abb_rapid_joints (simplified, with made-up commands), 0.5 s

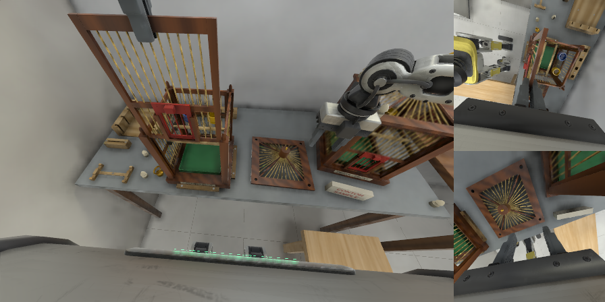R joints 101 60 -110 114 -89 79 64, 401 -258 202, 0 0 -100, -20 -98 0, 54. L joints 147 33 -112 102 -42 94 -30, 346 127 481, 0 0 -100, 100 -2 0, 5. Torso joints 428. Base. Head 4 55. Camera 112 5 550, 57 4 -82, 7 -100 0
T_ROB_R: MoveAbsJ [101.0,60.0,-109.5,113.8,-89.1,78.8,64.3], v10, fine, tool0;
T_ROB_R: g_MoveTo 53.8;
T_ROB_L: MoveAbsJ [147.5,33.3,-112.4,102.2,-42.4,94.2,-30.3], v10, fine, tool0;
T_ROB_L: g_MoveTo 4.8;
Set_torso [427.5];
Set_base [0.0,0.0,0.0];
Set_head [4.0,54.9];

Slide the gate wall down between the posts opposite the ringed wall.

T_ROB_L: MoveAbsJ [146.0,34.5,-113.1,106.1,-44.5,90.9,-28.9], v50, fine, tool0;
T_ROB_L: g_MoveTo 0.0;
Set_base [0.1,0.0,0.0];
